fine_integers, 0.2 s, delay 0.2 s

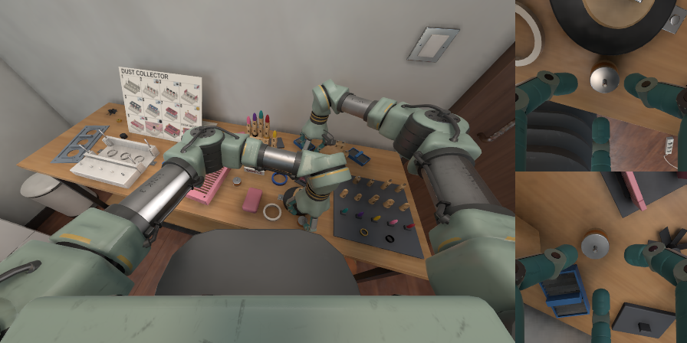R 619 -216 74, 0 0 -100, 9 100 0, 48, tips 0 -32 146, 28 16 146, -28 16 146. L 330 -153 63, 0 0 -100, 57 -82 0, 48, tips 0 32 146, 28 -16 146, -28 -16 146. Base. Head 0 52. Camera 102 -2 591, 61 0 -79, 0 -100 0
61854,-21597,7440,-1383,-31380,27,4781,0,-3198,14641,2761,1590,14622,-2764,1589,14622,33001,-15264,6309,-29976,-9401,15,4773,0,3159,14627,2776,-1615,14639,-2757,-1603,14638,0,0,0,-7,9055

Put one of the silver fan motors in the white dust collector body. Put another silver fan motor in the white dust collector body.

62075,-22446,2818,-1396,-31374,30,3763,0,-2398,14641,2111,1190,14622,-2114,1189,14622,33143,-15869,2671,-29982,-9411,6,3816,0,2459,14627,2126,-1214,14639,-2107,-1203,14638,-3,1,0,-11,9054
